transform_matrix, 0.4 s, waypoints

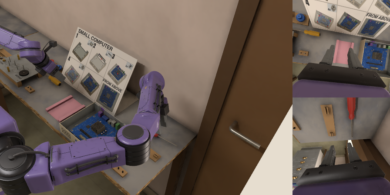R 617 -289 139, 4 -31 -95, 99 14 0, 40. L 494 218 184, 50 0 -87, 0 -100 0, 44. Base. Camera -56 -701 974, 60 45 -66, 65 -75 8
right matrix: -0.129 0.991 0.042 0.617 0.941 0.136 -0.310 -0.289 -0.313 -0.001 -0.950 0.139; gripper: 0.040
left matrix: 0.868 0.004 0.496 0.494 0.002 -1.000 0.003 0.218 0.496 -0.002 -0.868 0.184; gripper: 0.044
base: 0.000 0.000 0.000

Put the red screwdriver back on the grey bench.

done
